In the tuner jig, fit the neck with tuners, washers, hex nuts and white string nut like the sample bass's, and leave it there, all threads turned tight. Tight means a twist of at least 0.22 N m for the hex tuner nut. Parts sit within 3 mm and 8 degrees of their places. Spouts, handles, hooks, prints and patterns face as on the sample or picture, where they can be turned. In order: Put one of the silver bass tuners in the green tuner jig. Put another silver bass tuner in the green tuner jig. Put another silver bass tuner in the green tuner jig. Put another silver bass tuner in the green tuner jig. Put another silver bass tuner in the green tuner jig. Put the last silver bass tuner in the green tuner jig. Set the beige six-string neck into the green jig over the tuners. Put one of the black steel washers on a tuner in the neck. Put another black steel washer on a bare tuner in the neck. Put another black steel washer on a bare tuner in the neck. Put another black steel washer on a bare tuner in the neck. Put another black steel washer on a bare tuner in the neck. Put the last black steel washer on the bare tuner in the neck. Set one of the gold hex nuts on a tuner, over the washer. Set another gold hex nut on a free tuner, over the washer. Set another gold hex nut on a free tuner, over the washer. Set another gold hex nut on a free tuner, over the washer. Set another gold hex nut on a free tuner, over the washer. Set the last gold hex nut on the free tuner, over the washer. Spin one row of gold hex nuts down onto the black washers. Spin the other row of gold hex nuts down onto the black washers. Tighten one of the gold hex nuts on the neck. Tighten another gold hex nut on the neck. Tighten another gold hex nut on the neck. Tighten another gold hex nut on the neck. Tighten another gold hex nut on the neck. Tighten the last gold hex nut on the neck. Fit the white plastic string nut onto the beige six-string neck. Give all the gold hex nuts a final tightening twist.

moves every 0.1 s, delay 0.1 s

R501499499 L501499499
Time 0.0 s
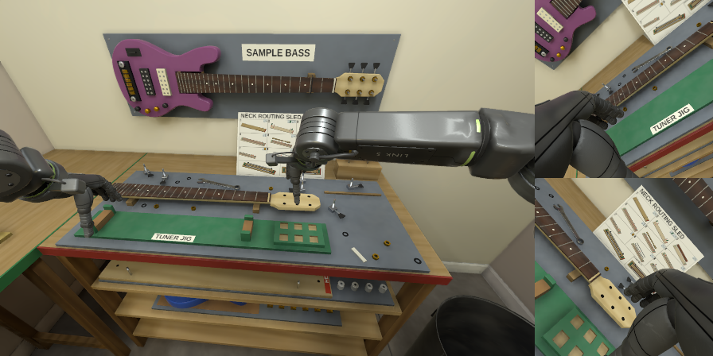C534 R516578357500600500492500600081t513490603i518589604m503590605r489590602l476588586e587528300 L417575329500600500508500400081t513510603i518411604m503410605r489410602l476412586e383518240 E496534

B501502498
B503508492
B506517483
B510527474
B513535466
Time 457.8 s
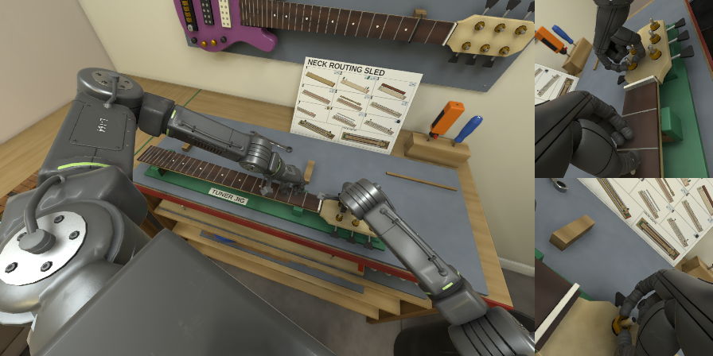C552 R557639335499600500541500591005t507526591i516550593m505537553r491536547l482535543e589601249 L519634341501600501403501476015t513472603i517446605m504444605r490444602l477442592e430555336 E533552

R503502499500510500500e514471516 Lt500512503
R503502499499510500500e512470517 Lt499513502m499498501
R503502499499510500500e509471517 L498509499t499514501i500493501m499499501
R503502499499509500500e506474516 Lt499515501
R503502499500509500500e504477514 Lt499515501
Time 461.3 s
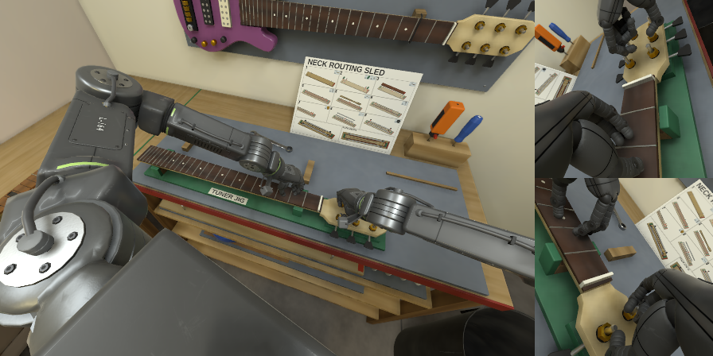C552 R553632324500600500488500599013t514522591i514558592m505537562r491534555l482533550e609565252 L518634341499600500403499477021t512479605i518445605m503445605r490444602l477442592e430554336 E533552

R501517500 Lt502487497
Lt502489497
hold
Lt500502501i500494502m500499501
R499500499 Lt499508502i500492502
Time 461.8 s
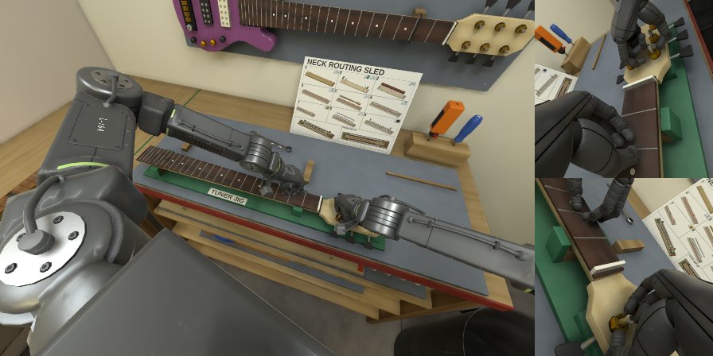C552 R552639323500600500487500599013t514522591i514558592m505537562r491534555l482533550e608568252 L518634341500600500403500477007t514467602i518449604m503446604r490444602l477442592e429554336 E533552

L498507500t499509502m501497502
L498508500t499510502i499491502
Lt499511502i499490502
Lt498512502i499490502m500497502
R499501500 Lt498512502i500489502
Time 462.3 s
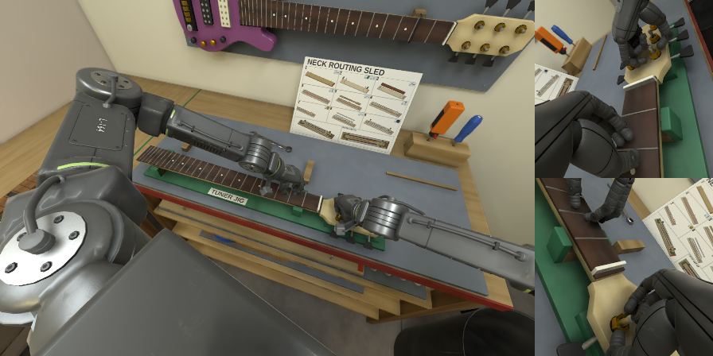C552 R552639323500600500487500599013t514522591i514558592m505537562r491534555l482533550e608568252 L518634341501600501403501477012t513471603i517447604m504446605r490444602l477442592e429555336 E533552

Lt498512502
Lt498512502i501489502m500496502
Lt499512502
Li501490502
Lt498511502m499496502
R501500500t501505500i501495500 Li501491502
hold
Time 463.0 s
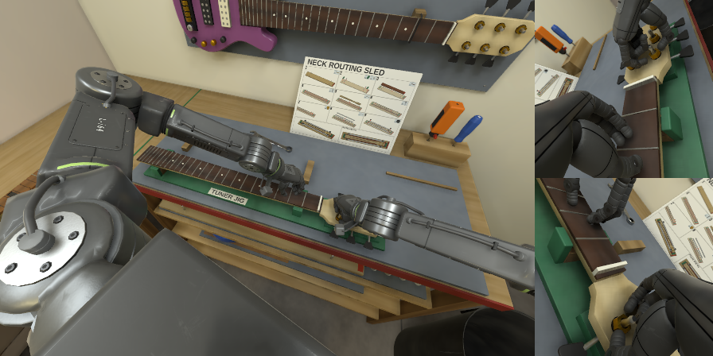C552 R552639323500600500487500599013t514522591i514558592m505537562r491534555l482533550e608569252 L518634341501600501403501477021t513477604i517443605m504445605r490444602l477442592e430554336 E533552

R502500501i501495500
Rt500498500i500495500 L498509500i501493502m500496501
R501500501i500495500
Ri500495500 L498508500i501494501
R500500500500502500500t500505498i501496498 Lt498504501
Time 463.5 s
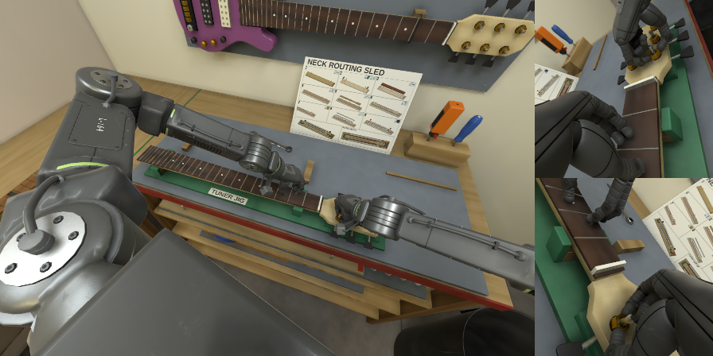C552 R553639324500600500487500599008t515522591i515550592m505537562r491534555l482533550e608569252 L518634341501600501403501477026t513481605i518443606m503442606r490444602l477442592e430554336 E533552

R500500499500507500500t502516493i503488491m500500498r500500498l501500498 Lt498503501i500494501m500499500
R500500499500513500500t503524486i505481484m500500497 Lt498501501i500495501
R500500499500518500500t504525484i506478481r500500498l501500498 Lt499500500m500501500
R501500500500522500500t504526484i506476481m500500497r500500498l501500498 Lt499499500i500497501m500502500
R501500500500525500500t505526483i506476480r500500498 Lt499498499i500497500m500502499
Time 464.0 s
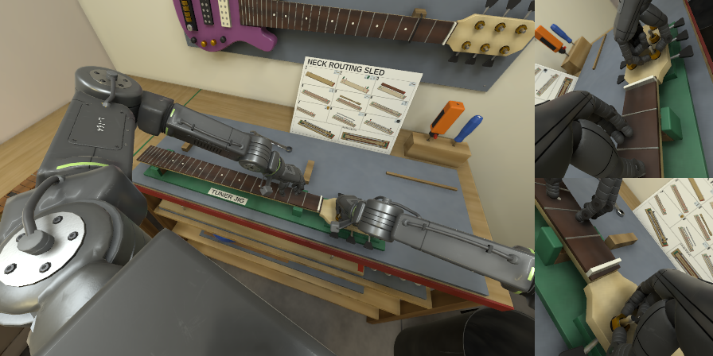C552 R553639323500600500501500600006t514525591i515550592m505537559r492534553l483533548e607571252 L518633341500600500403500477028t512482606i518442606m503442606r490444602l477442592e430554336 E533552

R501500500500526500500m500500497r500500498l500500498e489511508 Lt499497500m500502499
R501500500500526500500r500500498l500500498 Lt500496500i500498500
R501500500500526500500e487505513 Lt500495500i500499500
R501501500500526500500i506475479m500500498r500500498l500500498e486497517 Lt500494499i500501500
R501501500500524499500e487490519 Lt500494499
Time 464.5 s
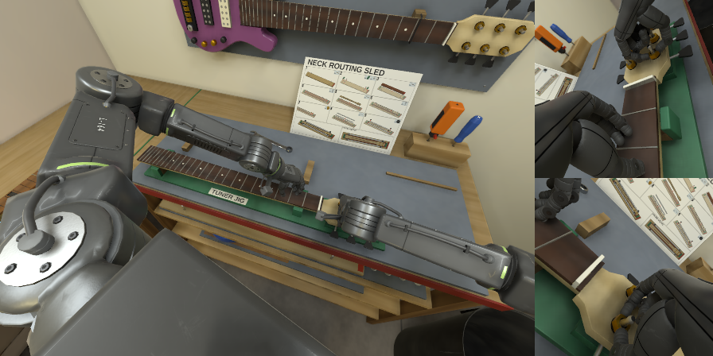C552 R553639323499600500536500593006t511525591i516550593m505537556r492534550l482533545e603575255 L518634341500600500403500477026t512481606i518441606m503444605r490444602l477442592e430554336 E533552

R501501499500519499500e489488517 Lt500493498
R502501499500514499500t510526482m500501498r500501498l500501499 Lt500492498i500503499
R502501499500511500500e494495508 L500508500t501492498
R502501499500509500500e494494508 Lt501494499i500504499
R502501499500509500500e494488510
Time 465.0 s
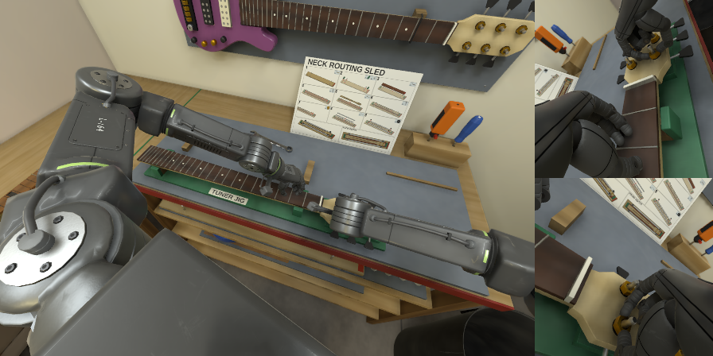C552 R553639323500600500557500582006t507526591i516550593m506538553r492535548l482534543e599572261 L518634341501600500403501477023t512478604i518441605m503444605r490444602l477442592e430554336 E533552

R502501499500509500500t513526481r500501499l500501499e493486511 Li499505500
R502501499499508500500e493485511 Li499506500
R503501499499508500500e493486510
R503501498500508500500e492488510 Lt501497500
R503501498500508500500e493487509 L497508499t500501500i500504499
